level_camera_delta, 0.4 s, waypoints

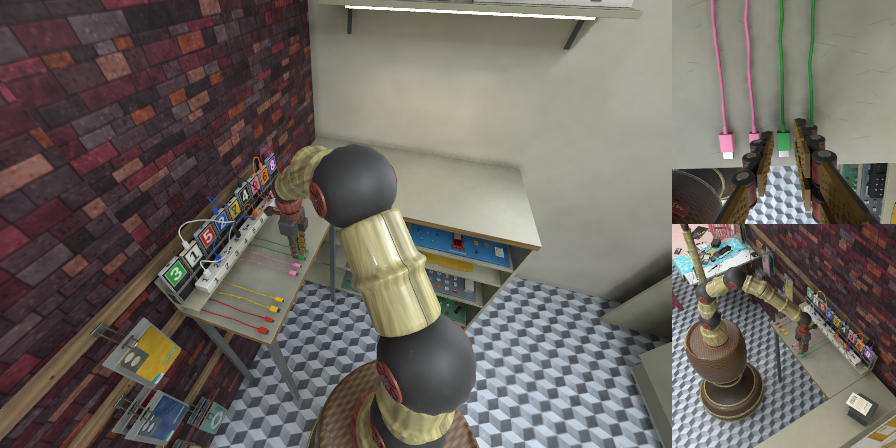R -133 721 572, 0 100 0, 30 0 95, 22. Base. Camera 762, 0 72 70, 100 0 0

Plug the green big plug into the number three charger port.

R497521500501501501500 B500500500
